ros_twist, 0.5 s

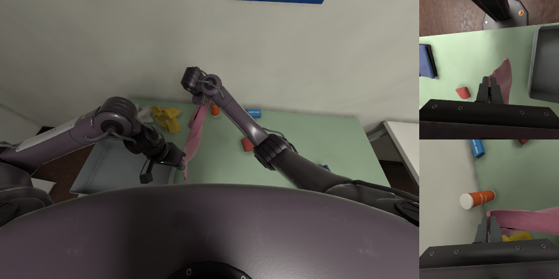R 623 19 344, 46 -21 -86, -84 21 -50, 4. L 274 110 340, -8 -33 -94, 23 91 -34, 3. Base. Head 0 62. Camera 119 3 856, 47 0 -88, 0 -100 0

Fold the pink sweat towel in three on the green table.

right_twist: {linear: {x: 0.000, y: 0.000, z: 0.000}, angular: {x: 0.00, y: 0.00, z: 0.00}}
right_gripper: {position: 0.000}
left_twist: {linear: {x: 0.000, y: 0.000, z: 0.000}, angular: {x: 0.00, y: 0.00, z: 0.00}}
left_gripper: {position: 0.000}
cmd_vel: {linear: {x: 0.125, y: -0.175}, angular: {z: 0.253}}
head: {pan: 0.00, tilt: 0.00}
